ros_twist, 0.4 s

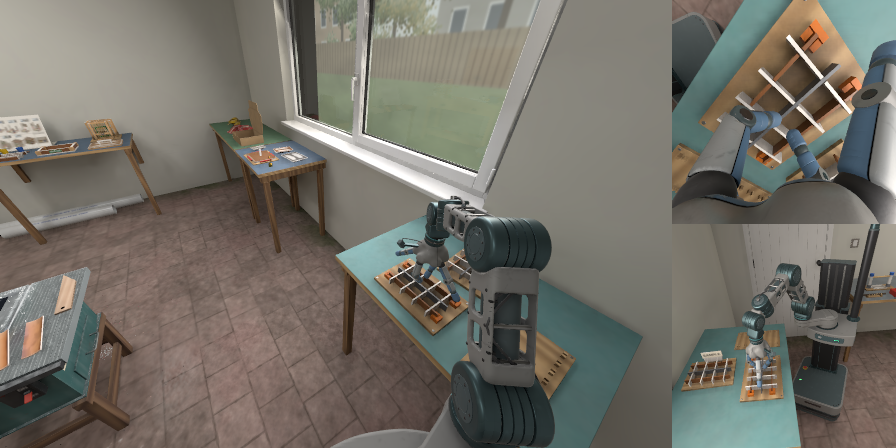R 567 -219 82, 0 -1 -100, 45 -89 1, 17, tips 0 -18 158, 124 0 138, 0 18 158, -124 0 138. Base. Camera 28 153 713, 81 -9 -57, -11 -99 0

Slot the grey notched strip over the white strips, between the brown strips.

twist: {linear: {x: -0.001, y: 0.002, z: 0.107}, angular: {x: 0.02, y: 0.01, z: 0.00}}
gripper: {position: 0.017}
thumb: {thumb_x: 0.000, thumb_y: 0.000, thumb_z: 0.000}
index: {index_x: 0.000, index_y: 0.000, index_z: 0.000}
middle: {middle_x: 0.000, middle_y: 0.000, middle_z: 0.000}
ring: {ring_x: 0.000, ring_y: 0.000, ring_z: 0.000}
cmd_vel: {linear: {x: 0.000, y: 0.000}, angular: {z: 0.000}}
